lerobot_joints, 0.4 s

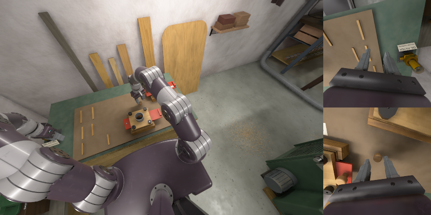R joints -15 53 15 66 1 46 -11, 552 -55 916, 0 1 -100, -42 91 1, 40. L joints 39 30 23 83 1 45 -61, 406 466 994, 0 -1 -100, 37 93 0, 40. Torso joints 756. Base. Camera 8 -24 1618, 50 -20 -84, -37 -93 0
{"right_j1.pos": -14.8, "right_j2.pos": 53.1, "right_j3.pos": 14.9, "right_j4.pos": 65.8, "right_j5.pos": 0.9, "right_j6.pos": 46.0, "right_j7.pos": -10.6, "right_grip.pos": 42, "left_j1.pos": 39.0, "left_j2.pos": 29.7, "left_j3.pos": 22.7, "left_j4.pos": 82.7, "left_j5.pos": 0.7, "left_j6.pos": 44.7, "left_j7.pos": -60.9, "left_grip.pos": 42, "t1.pos": 756.0, "forward.pos": 0.0, "left.pos": 0.0, "turn_left.pos": 0.0}

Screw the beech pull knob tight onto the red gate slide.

{"right_j1.pos": -14.9, "right_j2.pos": 56.5, "right_j3.pos": 15.8, "right_j4.pos": 64.1, "right_j5.pos": 0.9, "right_j6.pos": 43.2, "right_j7.pos": -10.7, "right_grip.pos": 42, "left_j1.pos": 39.0, "left_j2.pos": 29.7, "left_j3.pos": 22.8, "left_j4.pos": 82.7, "left_j5.pos": 0.7, "left_j6.pos": 44.7, "left_j7.pos": -60.9, "left_grip.pos": 42, "t1.pos": 756.0, "forward.pos": -0.2, "left.pos": 0.0, "turn_left.pos": 0.0}
